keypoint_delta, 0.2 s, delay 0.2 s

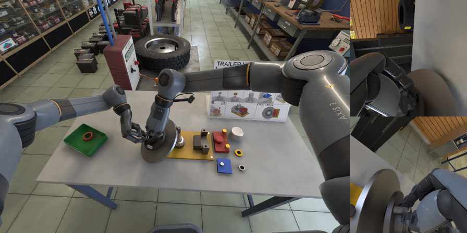R -71 486 338, -21 96 19, -31 12 -94, 0, tips 15 40 122, 24 55 125, 6 44 64, -14 42 57. L -142 548 355, 75 65 -13, 18 -1 98, 0, tips 13 -38 122, 24 -55 124, 6 -53 124, -14 -43 56. Head -2 49. Camera 1480, 0 75 66, 100 0 0

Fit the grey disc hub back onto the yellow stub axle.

R500498500500499505498501497t500497500i500503500m500500500r500499500 L505499498501498501501498501t510466482i498519491m500513493r500500500
